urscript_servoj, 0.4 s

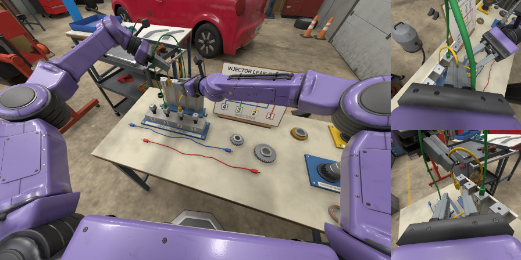R joints 120 13 57 86 28 7 95, 631 131 249, 57 75 -34, 80 -60 0, 32. L joints 111 36 75 49 123 91 -94, 672 190 299, 17 -76 -63, -98 -22 0, 4. Torso joints 656. Base. Camera 124 8 585, 61 6 -79, 10 -99 0
servoj([2.0953, 0.2189, 0.9941, 1.5070, 0.4817, 0.1151, 1.6510]) # right
rq_move(169) # right
servoj([1.9287, 0.6201, 1.3073, 0.8606, 2.1546, 1.5941, -1.6408]) # left
rq_move(244) # left
set_torso([0.656])
set_base([0.000, 0.000, 0.0000])

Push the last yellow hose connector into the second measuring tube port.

servoj([2.0518, 0.2022, 1.0181, 1.4619, 0.4469, 0.1130, 1.6296]) # right
servoj([1.9278, 0.6208, 1.3079, 0.8609, 2.1550, 1.5927, -1.6411]) # left
rq_move(255) # left
set_base([0.000, 0.000, -0.0004])
